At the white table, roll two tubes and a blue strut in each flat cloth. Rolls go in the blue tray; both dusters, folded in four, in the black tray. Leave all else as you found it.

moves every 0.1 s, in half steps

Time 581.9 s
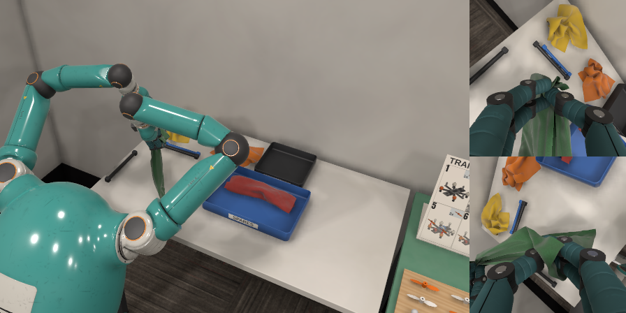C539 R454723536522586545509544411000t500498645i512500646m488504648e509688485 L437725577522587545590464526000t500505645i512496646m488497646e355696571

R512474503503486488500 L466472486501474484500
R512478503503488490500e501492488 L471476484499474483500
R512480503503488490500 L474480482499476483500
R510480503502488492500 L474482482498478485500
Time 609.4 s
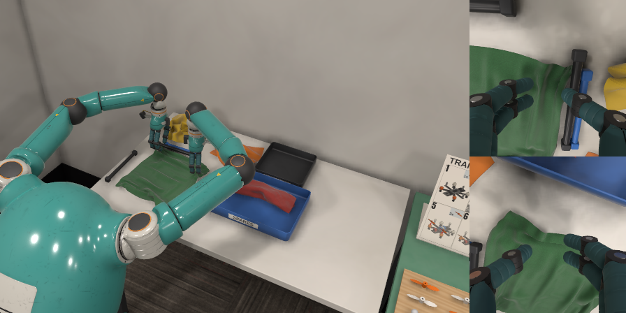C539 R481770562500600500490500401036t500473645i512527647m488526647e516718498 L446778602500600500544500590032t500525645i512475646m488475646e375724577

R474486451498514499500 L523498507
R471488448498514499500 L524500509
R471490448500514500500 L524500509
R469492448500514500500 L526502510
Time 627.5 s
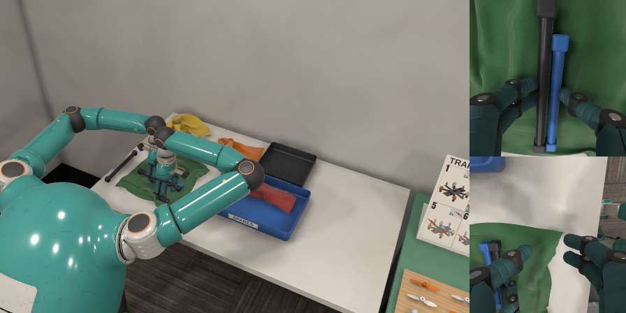C539 R459771526500600499456499410036t500473645i512527647m488526647e522712486 L447787562500600500550500587024t500522646i512481647m488480647e374734578

hold
L500502500
L500502500
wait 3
L500500500m500507498
Lt500494498i500504498m500504498
Lt500500499i500499499m500499499
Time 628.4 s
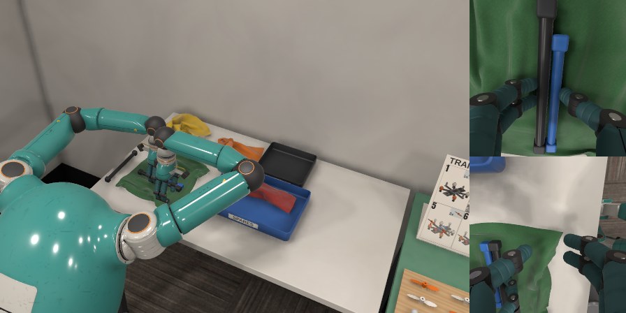C539 R459771526500600499456499410036t500473645i512527647m488526647e522712486 L447787562500600500550500587024t500522646i512481647m488480647e374734578

Lt500504500i500495500m500496500
Lt500504500i500495500m500495500
hold
Lm500498500
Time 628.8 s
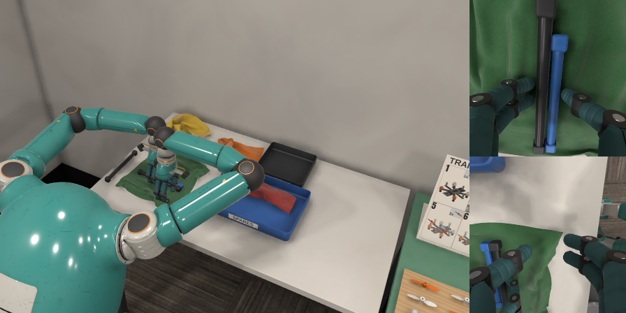C539 R459771526500600499456499410036t500473645i512527647m488526647e522712486 L447787562500600500550500587032t500525646i512476647m488476647e374734578

hold
hold
hold
L500498500
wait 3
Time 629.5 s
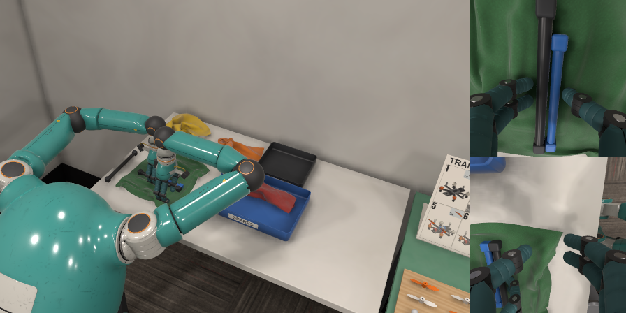C539 R459771526500600499456499410036t500473645i512527647m488526647e522712486 L447787562500600500550500587033t500526646i512475647m488475647e374734578

L500488500
L500476500t500499500i500501500
L500470500500504500500t500496499i500503499m500503499
L498468501500506500500t500499500i500501500m500501500
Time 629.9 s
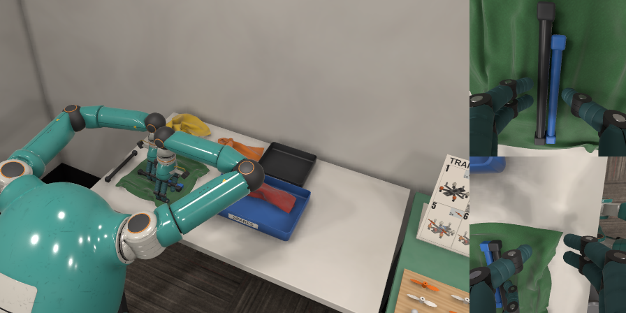C539 R459771526500600499456499410036t500473645i512527647m488526647e522712486 L447784562500600500550500587033t500525646i512475647m488475647e374732578

L490466506500512500500t500497499i500503499m500503499
L479466509500520500500t500501500i500500501m500500501
L469468514500524500500
L462472516500526500500i500499500
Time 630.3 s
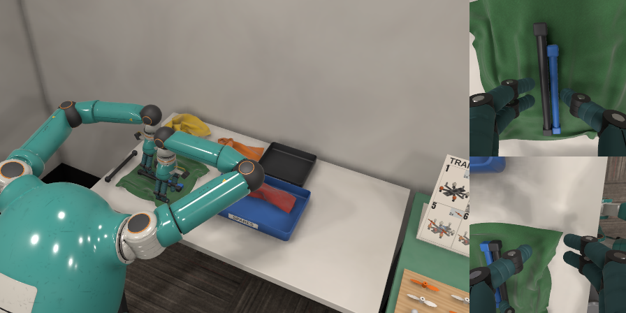C539 R459771526500600499456499410036t500473645i512527647m488526647e522712486 L443776564500600500561500579030t500524645i512477647m488477647e370728578

L460482518500528500500t500497499i500503499m500502499
L462492516500530500500t500499501i500502500m500502500
L465498515500532500500t500498500i500503500m500503499
L466500515500534500500t500495499i500505499m500505499
